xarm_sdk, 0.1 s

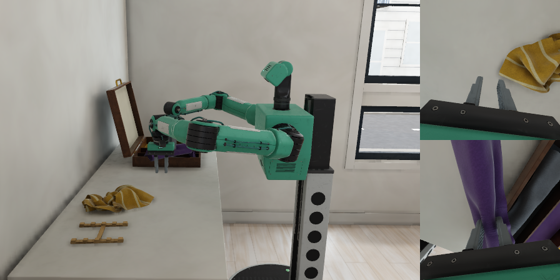R 575 -299 131, 1 1 -100, 63 -78 0, 24. L 585 127 146, 0 0 -100, 100 1 0, 28. Base. Camera 405 1667 686, -2 -97 -25, -100 1 2
right.set_servo_cartesian([575.1, -298.8, 131.5, -179.9, -0.8, 38.7])
right.set_gripper_position(185)
left.set_servo_cartesian([585.1, 127.1, 145.8, -180.0, 0.1, 90.3])
left.set_gripper_position(219)
base.move(0.0, 0.0, 0.0)

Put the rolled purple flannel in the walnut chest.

right.set_servo_cartesian([582.2, -330.0, 132.3, -179.9, -0.7, 31.7])
right.set_gripper_position(149)
left.set_servo_cartesian([585.0, 127.2, 145.8, -180.0, 0.1, 90.3])
base.move(0.0, -0.2, 0.0)
